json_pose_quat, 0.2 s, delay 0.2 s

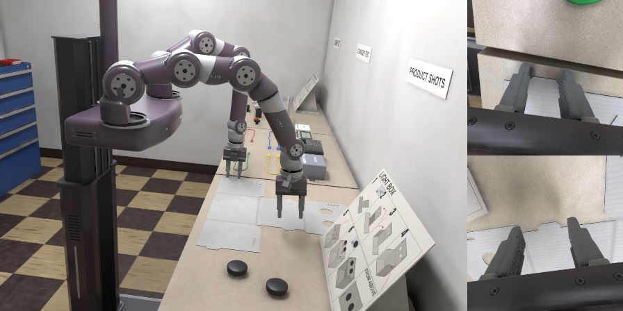R 545 -48 73, 9 0 -100, -100 1 -9, 56. L 318 377 12, 0 0 -100, 100 1 0, 39. Base. Camera 454 -1194 651, -9 94 -33, 99 11 7
{"right": {"position": [0.545, -0.048, 0.073], "rotation": [0.029, -0.704, 0.709, -0.032], "gripper": 0.056}, "left": {"position": [0.318, 0.377, 0.012], "rotation": [0.001, -0.705, -0.710, -0.001], "gripper": 0.039}, "base": [0.000, 0.000, 0.000]}

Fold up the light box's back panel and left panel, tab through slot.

{"right": {"position": [0.546, -0.047, 0.073]}, "left": {"position": [0.318, 0.379, 0.018], "rotation": [-0.042, -0.704, -0.708, 0.041], "gripper": 0.035}}
